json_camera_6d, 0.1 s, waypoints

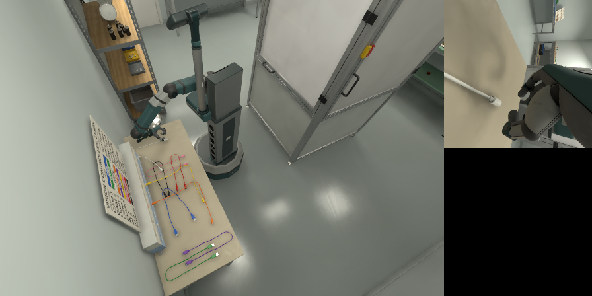R -423 -85 1524, 65 48 59, 12 -83 54, 17, tips 17 24 107, 17 69 108, 6 43 74. Base. Camera 1283, 1 -54 -84
{"arm": {"position": [-0.423, -0.085, 1.524], "rotation": [-0.752, 0.277, 0.598, 0.124, -0.831, 0.542], "gripper": 0.017, "thumb": [0.017, 0.024, 0.107], "index": [0.017, 0.069, 0.108], "middle": [0.006, 0.043, 0.074]}, "base": [0.000, 0.000, 0.000]}

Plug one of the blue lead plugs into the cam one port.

{"arm": {"position": [-0.422, -0.081, 1.525], "rotation": [-0.741, 0.288, 0.606, 0.118, -0.833, 0.540], "gripper": 0.017, "thumb": [0.017, 0.024, 0.107], "index": [0.017, 0.071, 0.107], "middle": [0.006, 0.043, 0.074]}, "base": [0.001, 0.000, 0.000]}
